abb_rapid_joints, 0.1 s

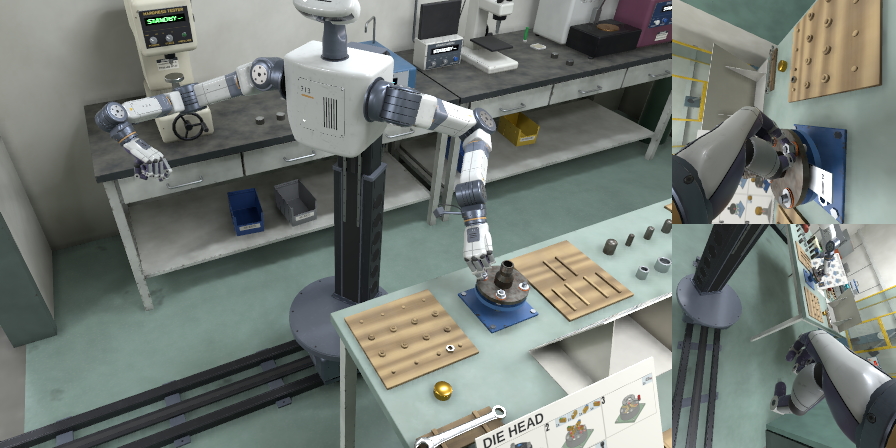R joints 17 66 -5 92 -74 99 76, 440 -420 1018, 24 9 -97, -36 93 0, 22, tips 16 21 107, 17 72 108, 7 44 74, -10 40 66, -22 39 60. L joints -64 22 48 132 25 -45 -4, 191 560 906, -7 47 -88, -99 -16 -1, 5, tips 15 -32 124, 16 -60 125, 7 -45 62, -10 -43 56, -22 -42 51. Torso joints 774. Base. Camera 1307 775 1906, -67 -41 -61, -52 85 -1
T_ROB_R: MoveAbsJ [17.1,65.6,-5.0,92.1,-73.7,99.3,76.3], vmax, fine, tool0;
T_ROB_R: g_MoveTo 21.9;
T_ROB_R: Set_thumb [16.2,21.1,106.5];
T_ROB_R: Set_index [16.6,72.3,107.7];
T_ROB_R: Set_middle [6.5,43.7,74.1];
T_ROB_R: Set_ring [-9.9,40.1,66.1];
T_ROB_R: Set_little [-21.7,38.6,59.6];
T_ROB_L: MoveAbsJ [-63.7,21.7,47.7,131.6,25.2,-45.4,-4.3], vmax, fine, tool0;
T_ROB_L: g_MoveTo 5.0;
T_ROB_L: Set_thumb [15.4,-32.4,123.7];
T_ROB_L: Set_index [16.0,-59.7,125.1];
T_ROB_L: Set_middle [6.6,-45.2,62.1];
T_ROB_L: Set_ring [-10.5,-42.8,55.7];
T_ROB_L: Set_little [-22.1,-42.0,50.7];
Set_torso [774.0];
Set_base [0.0,0.0,0.0];

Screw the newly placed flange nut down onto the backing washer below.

T_ROB_R: MoveAbsJ [17.0,65.6,-4.9,92.1,-73.6,99.3,76.2], vmax, fine, tool0;
T_ROB_R: g_MoveTo 22.0;
T_ROB_R: Set_thumb [16.2,21.5,107.0];
T_ROB_R: Set_index [16.6,72.9,107.7];
T_ROB_R: Set_middle [6.6,43.8,74.2];
T_ROB_R: Set_ring [-10.0,40.0,66.0];
T_ROB_R: Set_little [-21.4,38.6,59.5];
T_ROB_L: MoveAbsJ [-63.8,21.6,47.8,131.8,25.4,-45.5,-4.2], vmax, fine, tool0;
T_ROB_L: g_MoveTo 0.0;
T_ROB_L: Set_thumb [21.4,-72.4,101.7];
T_ROB_L: Set_index [25.0,-19.7,100.1];
T_ROB_L: Set_ring [-10.7,-42.8,55.5];
T_ROB_L: Set_little [-21.6,-41.8,51.0];
